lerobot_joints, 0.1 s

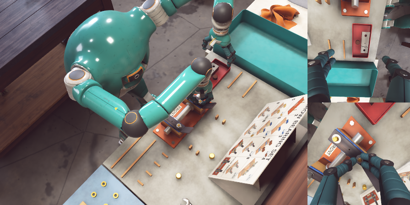R joints 125 34 -70 90 -79 97 -140, 467 48 102, -1 0 -100, 72 69 0, 8, tips 0 -13 145, 12 12 146, -12 13 146. L joints 138 87 -83 117 -62 97 -121, 421 236 175, -1 0 -100, -100 4 1, 115, tips 0 66 145, 12 -65 147, -12 -65 147. Torso joints 367. Base. Camera 816 -483 1209, -39 32 -86, 76 64 -11
{"right_j1.pos": 125.5, "right_j2.pos": 34.4, "right_j3.pos": -69.9, "right_j4.pos": 89.5, "right_j5.pos": -79.3, "right_j6.pos": 97.1, "right_j7.pos": -139.9, "right_grip.pos": 6, "right_thumb_x.pos": 0.0, "right_thumb_y.pos": -12.7, "right_thumb_z.pos": 145.5, "right_index_x.pos": 11.5, "right_index_y.pos": 11.8, "right_index_z.pos": 146.2, "right_middle_x.pos": -11.5, "right_middle_y.pos": 13.0, "right_middle_z.pos": 145.9, "left_j1.pos": 138.2, "left_j2.pos": 87.0, "left_j3.pos": -82.8, "left_j4.pos": 117.0, "left_j5.pos": -62.2, "left_j6.pos": 97.3, "left_j7.pos": -121.1, "left_grip.pos": 91, "left_thumb_x.pos": 0.0, "left_thumb_y.pos": 66.4, "left_thumb_z.pos": 145.2, "left_index_x.pos": 11.5, "left_index_y.pos": -65.4, "left_index_z.pos": 146.5, "left_middle_x.pos": -11.5, "left_middle_y.pos": -65.4, "left_middle_z.pos": 146.8, "t1.pos": 367.2, "forward.pos": 0.0, "left.pos": 0.0, "turn_left.pos": 0.0}

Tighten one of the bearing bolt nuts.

{"right_j1.pos": 125.5, "right_j2.pos": 34.4, "right_j3.pos": -69.9, "right_j4.pos": 89.4, "right_j5.pos": -79.3, "right_j6.pos": 97.1, "right_j7.pos": -140.0, "right_grip.pos": 0, "right_thumb_x.pos": 0.0, "right_thumb_y.pos": -2.4, "right_thumb_z.pos": 141.4, "right_index_x.pos": 11.5, "right_index_y.pos": 5.8, "right_index_z.pos": 144.0, "right_middle_x.pos": -11.5, "right_middle_y.pos": 8.0, "right_middle_z.pos": 143.9, "left_j1.pos": 138.2, "left_j2.pos": 87.0, "left_j3.pos": -82.8, "left_j4.pos": 117.0, "left_j5.pos": -62.2, "left_j6.pos": 97.3, "left_j7.pos": -121.2, "left_grip.pos": 91, "left_thumb_x.pos": 0.0, "left_thumb_y.pos": 66.8, "left_thumb_z.pos": 145.2, "left_index_x.pos": 11.5, "left_index_y.pos": -65.8, "left_index_z.pos": 146.4, "left_middle_x.pos": -11.5, "left_middle_y.pos": -65.8, "left_middle_z.pos": 146.7, "t1.pos": 367.2, "forward.pos": 0.0, "left.pos": 0.0, "turn_left.pos": 0.0}
